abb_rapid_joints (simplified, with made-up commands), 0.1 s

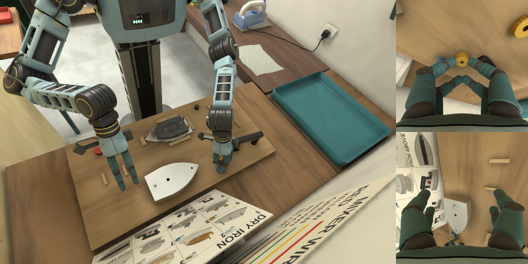R joints 30 45 -28 112 -140 92 34, 534 -269 934, 43 -3 -90, -90 -2 -43, 112, tips 19 -64 131, 19 64 131, -19 64 131, -19 -64 131. L joints 59 -2 -54 48 -153 88 168, 616 71 847, 23 18 -96, -64 77 0, 17, tips 19 16 130, 19 -17 131, -19 -5 127, -19 7 127. Torso joints 710. Base. Camera 803 -249 1507, -42 36 -83, 49 86 13
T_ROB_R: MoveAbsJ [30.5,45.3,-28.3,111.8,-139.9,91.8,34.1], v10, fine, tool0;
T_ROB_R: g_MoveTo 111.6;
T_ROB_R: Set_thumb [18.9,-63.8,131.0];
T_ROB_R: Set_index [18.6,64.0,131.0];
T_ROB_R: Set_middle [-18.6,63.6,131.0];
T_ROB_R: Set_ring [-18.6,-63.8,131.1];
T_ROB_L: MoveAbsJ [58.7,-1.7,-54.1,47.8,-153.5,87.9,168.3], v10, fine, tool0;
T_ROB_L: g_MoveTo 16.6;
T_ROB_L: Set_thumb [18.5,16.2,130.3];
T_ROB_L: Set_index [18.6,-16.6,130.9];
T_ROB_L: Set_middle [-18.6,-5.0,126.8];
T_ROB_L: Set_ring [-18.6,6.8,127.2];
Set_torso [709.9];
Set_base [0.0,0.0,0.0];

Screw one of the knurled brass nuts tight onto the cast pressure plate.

T_ROB_R: g_MoveTo 111.4;
T_ROB_R: Set_thumb [18.8,-63.8,131.1];
T_ROB_R: Set_index [18.6,63.9,131.0];
T_ROB_R: Set_middle [-18.6,63.5,131.1];
T_ROB_R: Set_ring [-18.6,-63.7,131.2];
T_ROB_L: MoveAbsJ [59.4,-1.2,-53.7,49.5,-153.0,89.9,168.3], v80, fine, tool0;
T_ROB_L: g_MoveTo 1.7;
T_ROB_L: Set_thumb [18.5,3.7,125.5];
T_ROB_L: Set_index [18.6,3.2,122.9];
T_ROB_L: Set_middle [-18.6,3.2,122.9];
T_ROB_L: Set_ring [-18.6,-1.6,123.3];
Set_base [0.0,0.1,0.0];
